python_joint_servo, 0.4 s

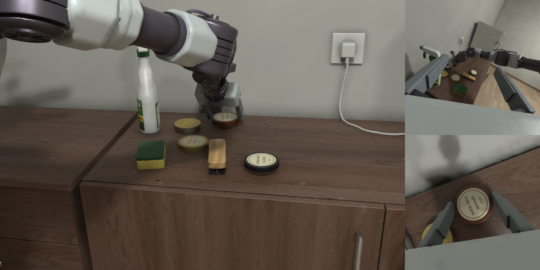R joints 64 30 -72 45 -36 -24 -90, 761 -318 24, 61 -6 -79, -10 -100 0, 80. L joints 42 44 -25 135 -46 -6 -90, 461 18 382, 37 -92 -10, -92 -38 9, 104. Torso joints 750. Camera -464 -540 514, 89 21 -40, 21 -98 -4
right.servo_j([1.112, 0.515, -1.256, 0.791, -0.636, -0.420, -1.565])
right.gripper.move(0.080)
left.servo_j([0.729, 0.770, -0.443, 2.351, -0.802, -0.111, -1.578])
left.gripper.move(0.104)
torso.move(0.750)

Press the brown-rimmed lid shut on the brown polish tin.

right.servo_j([1.111, 0.485, -1.262, 0.721, -0.639, -0.387, -1.584])
right.gripper.move(0.066)
left.servo_j([0.737, 0.764, -0.447, 2.338, -0.806, -0.108, -1.579])
torso.move(0.749)
